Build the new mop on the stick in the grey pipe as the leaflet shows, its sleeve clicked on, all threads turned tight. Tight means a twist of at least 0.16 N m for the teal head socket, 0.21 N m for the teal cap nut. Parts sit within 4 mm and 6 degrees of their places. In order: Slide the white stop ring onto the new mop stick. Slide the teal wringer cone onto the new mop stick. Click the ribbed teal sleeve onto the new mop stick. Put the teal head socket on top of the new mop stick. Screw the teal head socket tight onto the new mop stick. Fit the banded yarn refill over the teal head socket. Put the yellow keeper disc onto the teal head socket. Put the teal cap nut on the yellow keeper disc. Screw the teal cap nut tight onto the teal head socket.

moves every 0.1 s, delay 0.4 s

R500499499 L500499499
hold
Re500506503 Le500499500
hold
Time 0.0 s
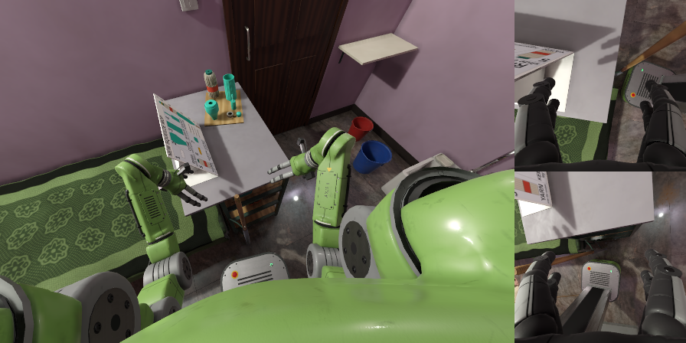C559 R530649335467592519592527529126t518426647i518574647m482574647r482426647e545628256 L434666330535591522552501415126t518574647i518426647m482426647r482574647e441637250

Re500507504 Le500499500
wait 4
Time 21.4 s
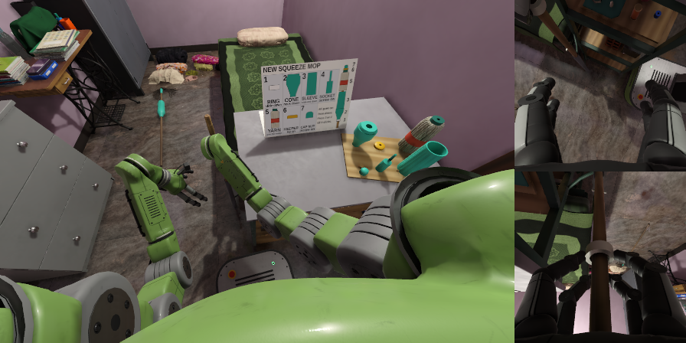C559 R452671380481579558405500469035t518474646i518525646m482506645r482495645e515634288 L434666329535591522553501415126t518574647i518426647m482426647r482574647e441638250

R501542499
R501532499
R501522500
R502515500
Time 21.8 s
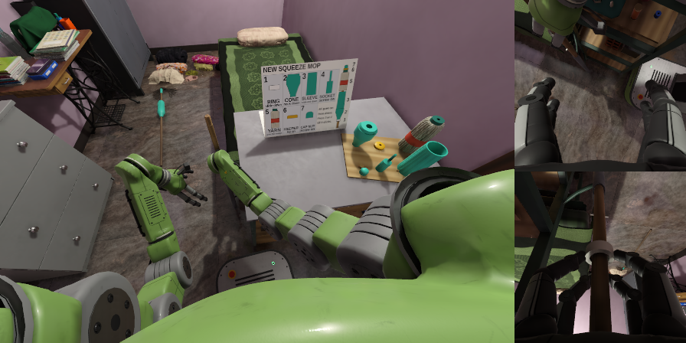C559 R453693380481579558405500469035t518474646i518525646m482506645r482495645e516635287 L434666329535591522553501415126t518574647i518426647m482426647r482574647e441638250

R501507500
hold
hold
hold
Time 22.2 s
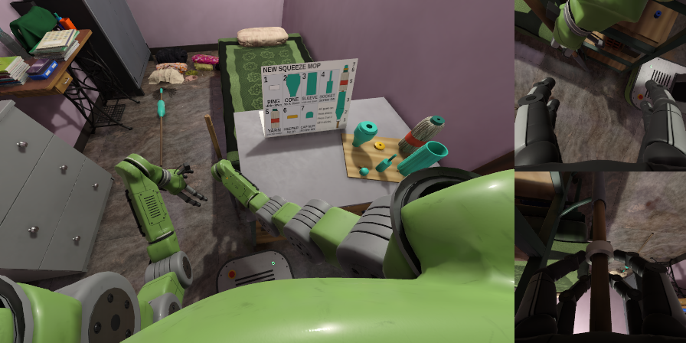C559 R453708380481579558405500469035t518474646i518525646m482506645r482495645e514634289 L435666329535591522553501415126t518574647i518426647m482426647r482574647e441638250

R501499499
Rt500510497i500488497m500489495r500511495 L501499497
Rt500503499i500496499m500496498r500504498 L503499488
Rt500499500i500501500m500501500r500499500 L505499476
Rt500498500i500501500m500501500r500499500 L506499465
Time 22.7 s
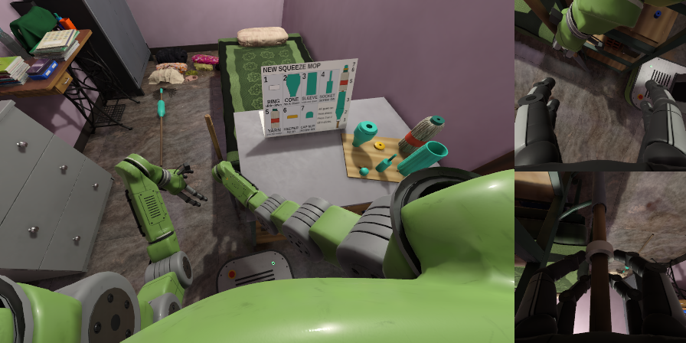C559 R453710380481579558405500469035t518474646i518525646m482506645r482495645e513633290 L435666329535591522552501415126t518574647i518426647m482426647r482574647e441638250

R501498499t500498500i500501500m500502500r500498500 L507499459
Rt500498500i500502500m500502500r500498500 L506500463
Rt500495500i500505500m500507500r500493500 L505500473
Rt500490500i500511500m500519501r500481501 L503500486
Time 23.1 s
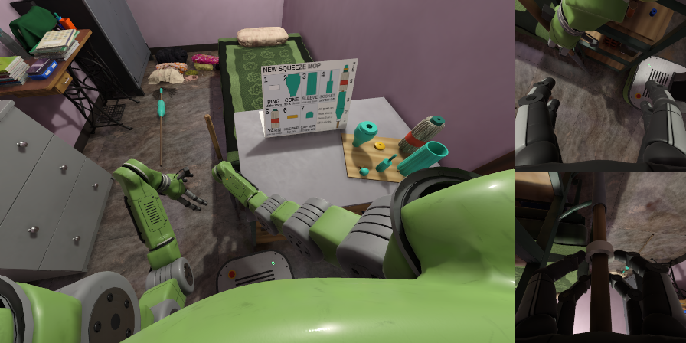C559 R453710380481579558405500469038t518473646i518527646m482507646r482493646e513633290 L436666323535591522553501415126t518574647i518426647m482426647r482574647e443639246

R501497498t500498500i500503500m500516501r500484501
R503488491t500495500i500505500m500517500r500483500
R506476483t500492500i500508500m500516500r500484500
R510464474t500486500i500514500m500518500r500482500
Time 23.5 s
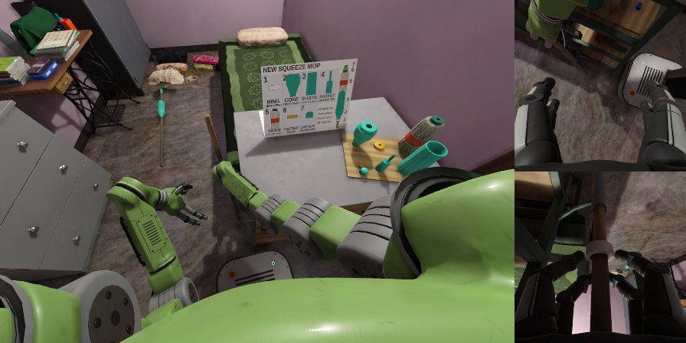C559 R453709380481579558405500469046t518469646i518530646m482511646r482489646e513633291 L437666310535591523553501415126t518574647i518426647m482426647r482574647e448639234

R511456468t500483500i500518500m500519500r500481500
R508449469500501500500t500482500i500519500m500519500r500481500
R505444475500502500500t500487500i500514500m500515500r500485500
R499438484500503500500t500494500i500507500
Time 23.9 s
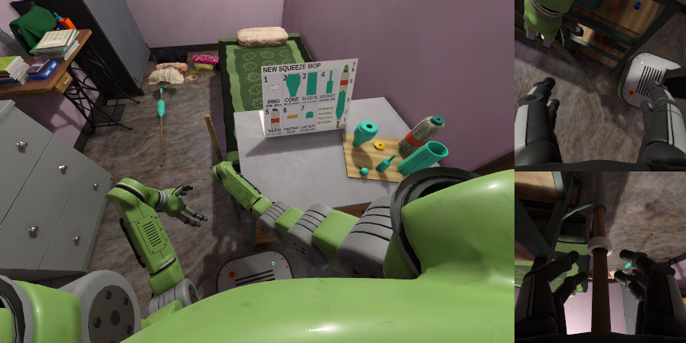C559 R454703376481579558405500469063t518460646i518539646m482532646r482468646e517636286 L438666310535591522553500415126t518574647i518426647m482426647r482574647e449639233

R495436490499504499500t500501500i500501500
R491433494499505499500t500503500i500497500
R491432495499506499500t500504500
R491432495499506499500t500502500
